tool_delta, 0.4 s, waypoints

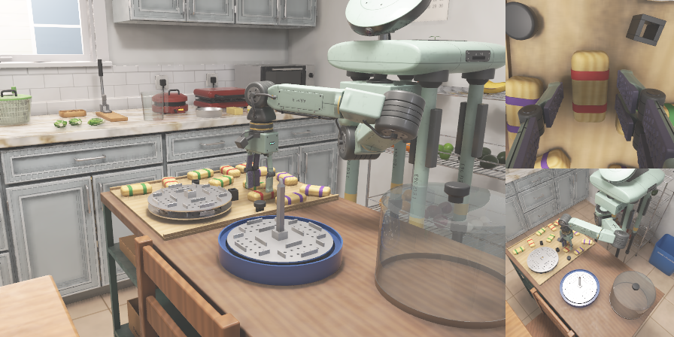R 24 361 1199, 0 100 -1, -66 0 75, 54. Base. Camera 417, 0 26 97, 100 0 0

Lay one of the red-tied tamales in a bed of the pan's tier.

R501500519499500501500
